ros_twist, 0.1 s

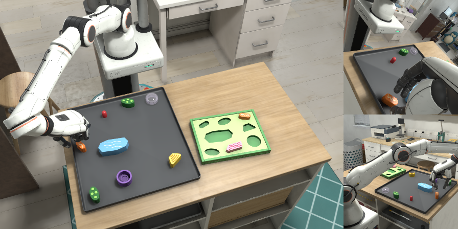R 557 -308 951, -1 0 -100, -46 89 0, 30, tips 21 41 177, 34 92 178, 9 92 178, -14 57 94, -31 56 84. Base. Camera 1370 -208 2040, -58 21 -79, 33 94 0

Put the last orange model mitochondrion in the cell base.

twist: {linear: {x: 0.000, y: 0.000, z: 0.000}, angular: {x: 0.00, y: 0.00, z: 0.00}}
gripper: {position: 0.030}
thumb: {thumb_x: 0.000, thumb_y: 0.000, thumb_z: 0.000}
index: {index_x: 0.000, index_y: 0.000, index_z: 0.000}
middle: {middle_x: 0.000, middle_y: 0.000, middle_z: 0.000}
ring: {ring_x: 0.000, ring_y: 0.000, ring_z: 0.000}
little: {little_x: 0.000, little_y: 0.000, little_z: 0.000}
cmd_vel: {linear: {x: 0.000, y: 0.000}, angular: {z: 0.00}}
